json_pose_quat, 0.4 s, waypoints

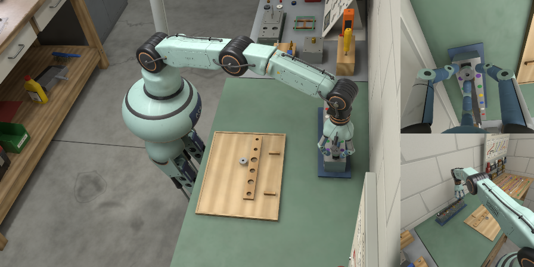R 656 -246 112, -1 0 -100, -79 61 1, 36, tips 0 -26 147, 23 13 147, -23 13 147. Base. Camera 614 -1221 1270, -27 63 -72, 96 23 -16
{"arm": {"position": [0.656, -0.246, 0.112], "rotation": [0.004, 0.443, -0.897, -0.003], "gripper": 0.036, "thumb": [0.000, -0.026, 0.147], "index": [0.023, 0.013, 0.147], "middle": [-0.023, 0.013, 0.147]}, "base": [0.000, 0.000, 0.000]}

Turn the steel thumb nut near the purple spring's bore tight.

{"arm": {"position": [0.656, -0.247, 0.112], "rotation": [0.005, 0.493, -0.870, -0.002], "gripper": 0.034, "thumb": [0.000, -0.024, 0.147], "index": [0.020, 0.012, 0.147], "middle": [-0.020, 0.012, 0.147]}}
